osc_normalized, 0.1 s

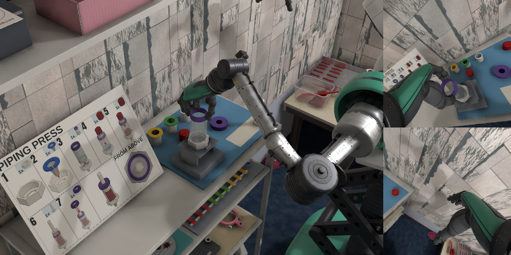R 514 -97 324, 0 0 -100, 100 0 0, 96, tips 15 -12 123, 21 106 124, 4 106 125, -13 107 122, -28 104 102. L 468 402 199, 0 -1 -100, -99 -13 1, 44, tips 15 -17 124, 24 -76 125, 6 -76 125, -10 -41 58, -21 -40 53. Camera -134 1256 1051, 45 -61 -66, -81 -59 -1

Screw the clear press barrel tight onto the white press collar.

[0.000, 0.001, 0.000, 0.000, 0.000, 0.000, -1.00, 0.000, 0.000, 0.000, 0.000, 0.000, 0.000, 0.000, 0.000, 0.000, 0.000, 0.000, 0.000, 0.000, 0.000, 0.000, -0.004, -0.005, -0.002, 0.002, 0.001, -0.330, 0.39, 0.000, 0.000, 0.000, 0.000, 0.000, 0.000, 0.000, 0.000, 0.000, 0.000, 0.000, 0.000, 0.000, 0.000, 0.000]
